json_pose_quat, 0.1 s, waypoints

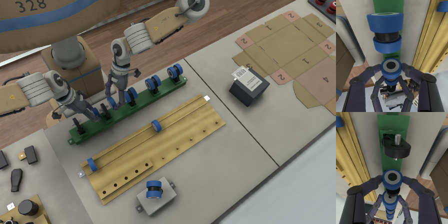R 276 -39 73, 17 37 -91, -98 0 -18, 40, tips 0 -28 145, 0 29 146. L 277 40 86, 16 -37 -92, 99 0 17, 40, tips 0 27 146, 0 -30 146. Base. Camera 746 -135 942, -33 34 -88, 58 81 9
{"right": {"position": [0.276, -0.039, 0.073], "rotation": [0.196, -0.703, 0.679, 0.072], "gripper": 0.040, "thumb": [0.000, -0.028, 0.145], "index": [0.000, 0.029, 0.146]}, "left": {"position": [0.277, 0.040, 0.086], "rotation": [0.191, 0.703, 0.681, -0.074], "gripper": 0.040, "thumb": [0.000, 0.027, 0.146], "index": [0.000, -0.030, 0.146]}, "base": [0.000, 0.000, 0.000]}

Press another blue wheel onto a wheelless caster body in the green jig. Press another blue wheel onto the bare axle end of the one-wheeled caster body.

{"right": {"position": [0.271, -0.036, 0.074], "rotation": [0.193, -0.706, 0.678, 0.075], "gripper": 0.026, "thumb": [0.000, 0.003, 0.132], "index": [0.000, -0.017, 0.124]}, "left": {"position": [0.271, 0.040, 0.075], "rotation": [0.193, 0.701, 0.682, -0.075], "gripper": 0.026, "thumb": [0.000, -0.004, 0.132], "index": [0.000, 0.016, 0.123]}, "base": [0.000, -0.001, 0.000]}
